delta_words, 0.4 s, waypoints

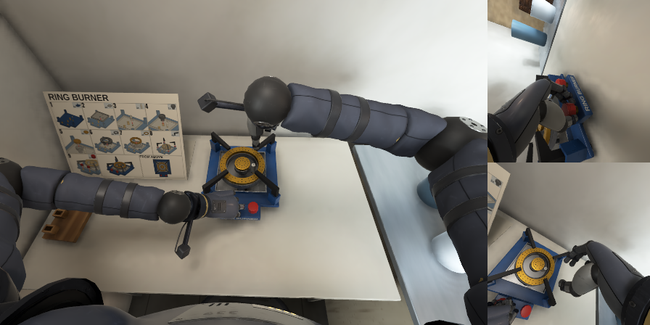R 34 405 370, 0 100 0, 12 0 99, 37, tips 15 21 124, 24 73 125, 6 73 125, -10 40 66, -22 39 60. L -49 625 273, 1 88 47, -100 0 3, 20, tips 15 -26 124, 25 -60 124, 6 -63 124, -10 -43 56, -22 -42 51. Base. Head 6 54. Camera 673, 0 81 58, 100 0 0

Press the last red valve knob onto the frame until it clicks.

R down 1 away 3 tipaway 0 open 1t500500500i500501500m500500500r500500500l500500500 L left 1 down 14 away 3 tipnear 1 close 15t510442460i495526487m498530483r500500500l500500500 B500500500 E496500
